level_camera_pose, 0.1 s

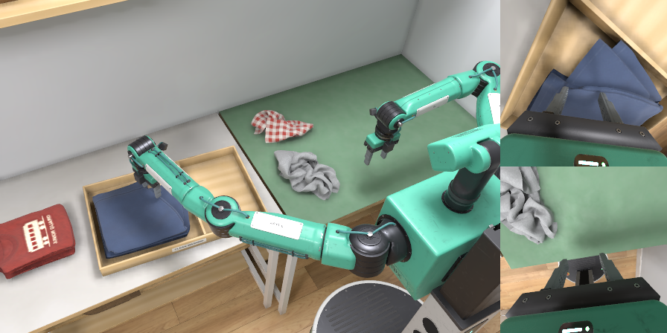R 477 1213 1070, -1 100 0, 90 0 45, 62. L -316 1300 983, 0 100 0, 73 0 -68, 60. Base. Camera 2166, 2 76 64, 100 -3 0
R619803518499600500590500545062 L421825496500600500573500432060 B500500500

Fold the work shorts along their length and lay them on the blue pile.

R619803517 L421828495500600500573500432060
